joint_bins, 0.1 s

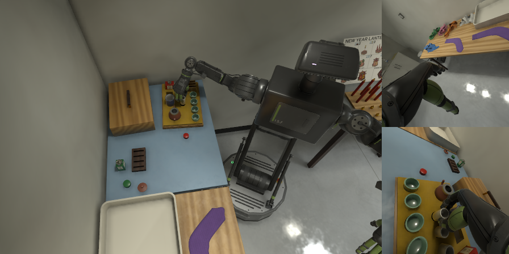R joints -42 10 98 97 78 -95 -66, -47 -582 92, 0 0 -100, 98 -18 0, 22, tips 15 26 124, 24 63 125, 6 63 125, -10 43 56, -22 42 51. L joints 47 69 -16 117 78 -91 17, 433 337 344, 0 1 -100, -96 29 1, 96, tips 15 12 123, 21 -106 124, 4 -106 125, -13 -107 122, -28 -104 102. Torso joints 461. Base. Camera 800 -146 1236, -50 -22 -84, -41 91 0

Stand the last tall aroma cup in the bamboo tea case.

128 130 127 127 128 127 130 20 128 128 128 128 128 128 128 128 128 128 128 128 128 128 128 128 128 128 128 128 128 128 255 128 128 128 128 128 128 128 128 128 128 128 128 128 128 128 128 128 128 128
